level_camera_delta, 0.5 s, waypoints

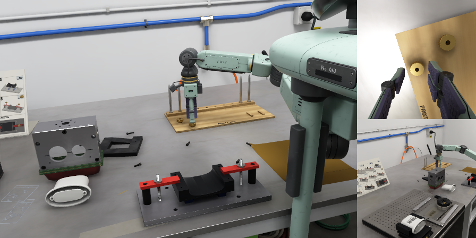R 28 460 1262, 0 100 0, 2 0 100, 42. Base. Camera 516, -2 35 94, 100 6 0

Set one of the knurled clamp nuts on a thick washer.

R501523502 B500500500
